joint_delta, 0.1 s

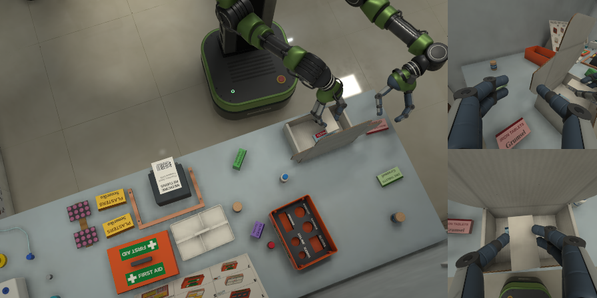R joints -28 15 94 25 -68 96, 617 66 924, 58 0 -81, 11 -99 8, 37, tips 0 -28 145, 12 23 146, -12 28 146. L joints 25 18 78 77 -103 14, 665 250 973, 78 -55 -31, -58 -82 0, 45, tips 0 32 145, 12 -31 146, -12 -30 147. Torso joints 649. Base. Camera 978 -407 2238, -26 7 -96, 26 97 0

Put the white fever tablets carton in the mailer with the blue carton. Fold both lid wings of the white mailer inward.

R506519430512545471484t500505499i500498499m500493498 L500499501500500500499t500500500i500500500 B500500500
